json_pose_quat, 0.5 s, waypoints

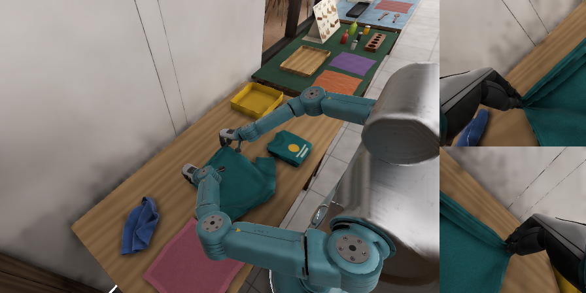R 670 -106 860, 25 -1 -97, 97 -1 25, 0, tips 16 41 125, 22 52 126, 4 49 125. L 670 149 858, 25 0 -97, -97 1 -25, 0, tips 15 -37 126, 21 -50 126, 5 -50 125. Base. Camera 163 478 1719, 45 -49 -75, -78 -62 -7
{"right": {"position": [0.670, -0.106, 0.860], "rotation": [0.091, 0.705, 0.698, 0.088], "gripper": 0.000, "thumb": [0.016, 0.041, 0.125], "index": [0.022, 0.052, 0.126], "middle": [0.004, 0.049, 0.125]}, "left": {"position": [0.670, 0.149, 0.858], "rotation": [0.091, -0.697, 0.706, -0.090], "gripper": 0.000, "thumb": [0.015, -0.037, 0.126], "index": [0.021, -0.050, 0.126], "middle": [0.005, -0.050, 0.125]}, "base": [0.000, 0.000, 0.000]}

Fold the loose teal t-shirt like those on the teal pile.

{"right": {"position": [0.698, -0.106, 0.838], "rotation": [0.093, 0.704, 0.698, 0.090], "thumb": [0.019, 0.073, 0.111], "index": [0.018, 0.031, 0.116], "middle": [0.005, 0.040, 0.120]}, "left": {"position": [0.698, 0.149, 0.836], "rotation": [0.092, -0.696, 0.706, -0.093], "thumb": [0.019, -0.071, 0.110], "index": [0.019, -0.029, 0.116], "middle": [0.005, -0.041, 0.120]}}
